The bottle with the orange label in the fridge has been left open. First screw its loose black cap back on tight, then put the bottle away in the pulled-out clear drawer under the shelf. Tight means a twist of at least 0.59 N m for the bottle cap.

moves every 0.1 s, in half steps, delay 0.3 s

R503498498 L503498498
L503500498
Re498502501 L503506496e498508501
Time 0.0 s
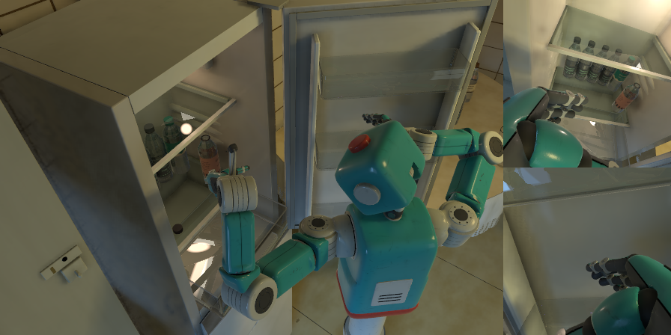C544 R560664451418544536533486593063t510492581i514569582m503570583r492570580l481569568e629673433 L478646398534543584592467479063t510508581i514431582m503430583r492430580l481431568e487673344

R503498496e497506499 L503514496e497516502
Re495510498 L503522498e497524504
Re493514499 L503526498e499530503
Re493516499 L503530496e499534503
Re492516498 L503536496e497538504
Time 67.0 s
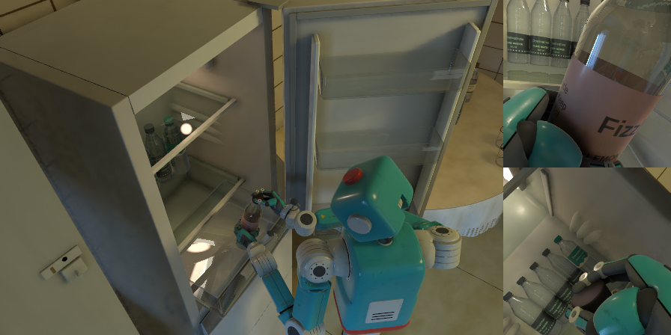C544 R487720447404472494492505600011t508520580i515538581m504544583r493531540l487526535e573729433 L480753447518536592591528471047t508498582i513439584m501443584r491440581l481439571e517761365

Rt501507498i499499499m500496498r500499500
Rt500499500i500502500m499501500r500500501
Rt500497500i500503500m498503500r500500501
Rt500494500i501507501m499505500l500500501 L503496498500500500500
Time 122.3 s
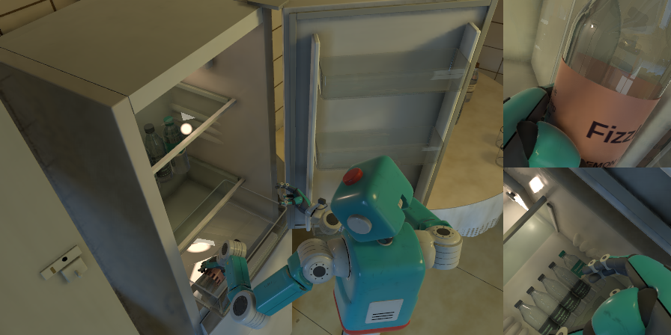C544 R506717445406468491491499600055t510499582i516563582m504563583r494526544l486526539e590726440 L452785424493596474583491445063t510517577i513417573m503423579r492424577l480423561e483744371

hold
Lt500498501
hold
hold
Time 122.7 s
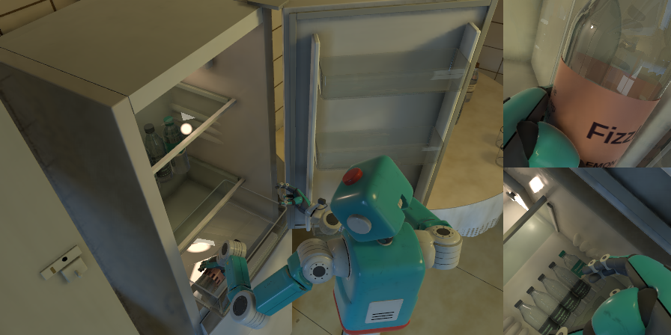C544 R506717445406468491491499600055t510499582i516563582m504563583r494526544l486526539e590726440 L452786424493596473583491445063t509525570i514419575m503419577r492420574l481422560e483744371

Lt500497504i500501501m500502501r500504503l500503503
Lt500496504i500503502m500503501r500505504l500505504
Lt500495504i500504502m500503501r500505504l500505504
L503490496t500495503i500505502m500504502r500505503l500504503
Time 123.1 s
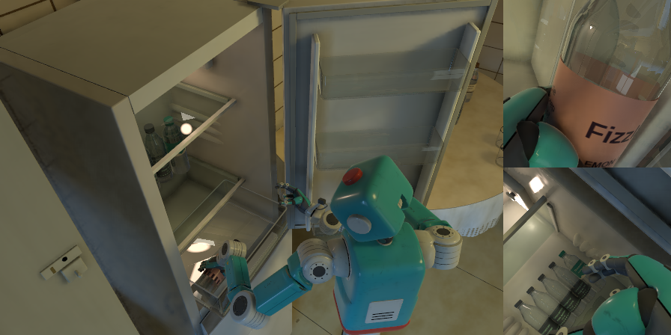C544 R506717445406468491491499600055t510499582i516563582m504563583r494526544l486526539e590726440 L452785424493596473583491445063t509523570i514420576m502419577r492420574l481422560e483744371

L503480496t500495503
L503464498t500502499i500496498m500497498r500496497l500495497
L503448498t500502500r500493495l500494495
L503434496t500502499m500496498
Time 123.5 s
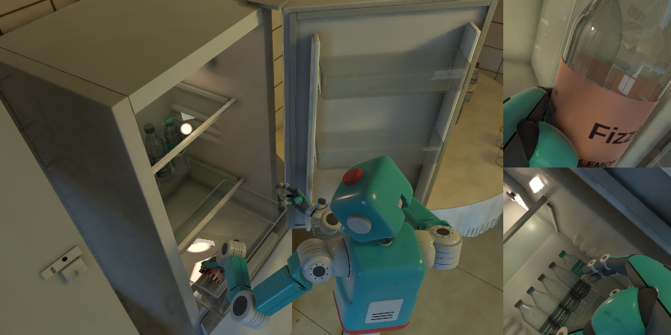C544 R506717445406468491491499600055t510499582i516563582m504563583r494526544l486526539e590726440 L452785424493596474583491445063t510518575i514424578m502423578r492425578l481428565e483744371

L504426495
L506418494
L508414493
L509414492
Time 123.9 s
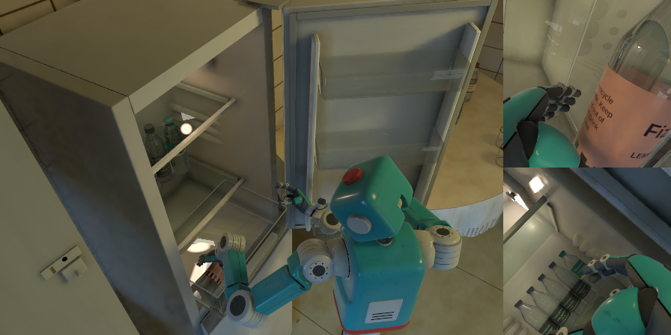C544 R506717445406468491491499600055t510499582i516563582m504563583r494526544l486526539e590726440 L452775424493596474583491445063t510518576i514421576m502420576r492421575l481423561e481741370

L510420494
L507440496
L504464495
L504482495
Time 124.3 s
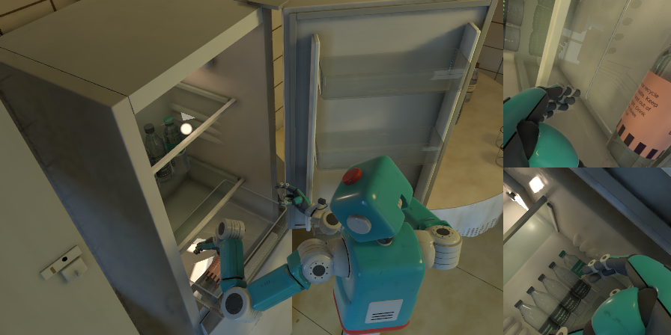C544 R506717445406468491491499600055t510499582i516563582m504563583r494526544l486526539e590726440 L453757423493596474583491445063t510518575i514420576m502420576r492420574l481423560e478737371

hold
hold
hold
hold
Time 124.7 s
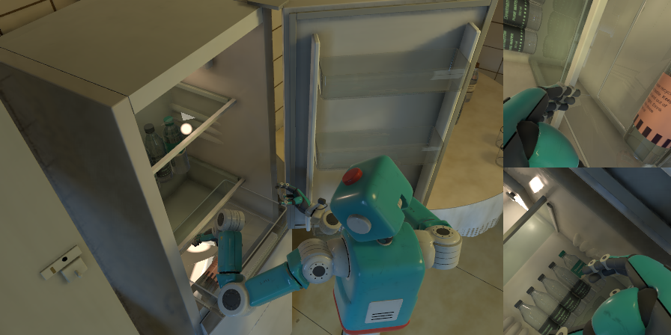C544 R506717445406468491491499600055t510499582i516563582m504563583r494526544l486526539e590726440 L454748423493596473583491445063t510518575i514420576m502420576r492420574l481423560e476734373

hold
L501498497
hold
hold
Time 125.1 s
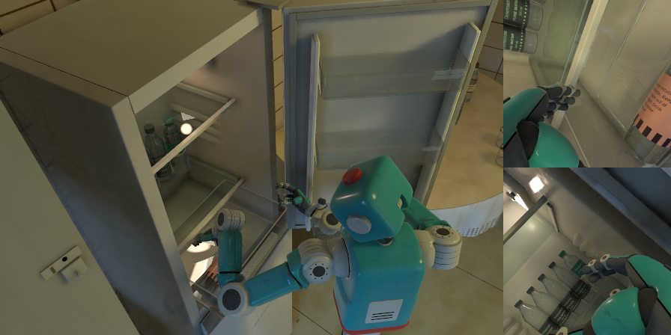C544 R506717445406468491491499600055t510499582i516563582m504563583r494526544l486526539e590726440 L454748423493596473583491445063t510518575i514420576m502420576r492420574l481423560e476734373

hold
hold
hold
hold
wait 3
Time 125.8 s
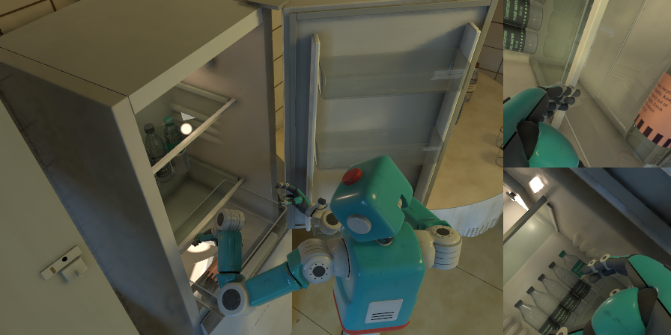C544 R506717445406468491491499600055t510499582i516563582m504563583r494526544l486526539e590726440 L453748423493596473583491445063t510518575i514420576m502420576r492420574l481423560e476734373

hold
hold
hold
hold
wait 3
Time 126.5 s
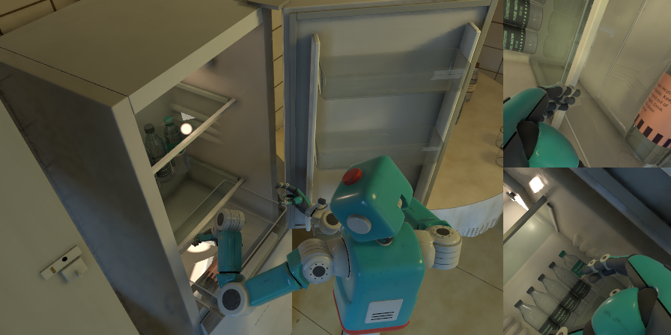C544 R506717445406468491491499600055t510499582i516563582m504563583r494526544l486526539e590726440 L453748423493596473583491445063t510518575i514420576m502420576r492420574l481423560e476734373

hold
hold
hold
hold
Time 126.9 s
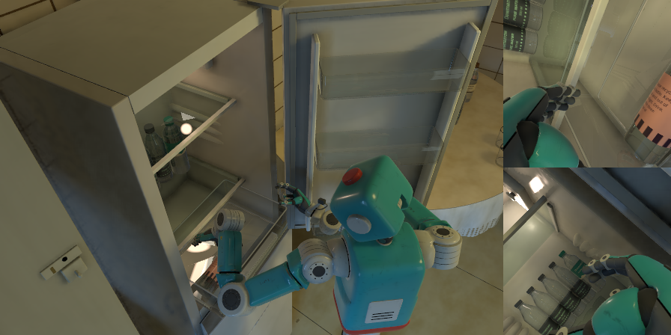C544 R506717445406468491491499600055t510499582i516563582m504563583r494526544l486526539e590726440 L453748423493596473583491445063t510518575i514420576m502420576r492420574l481423560e476734373

done
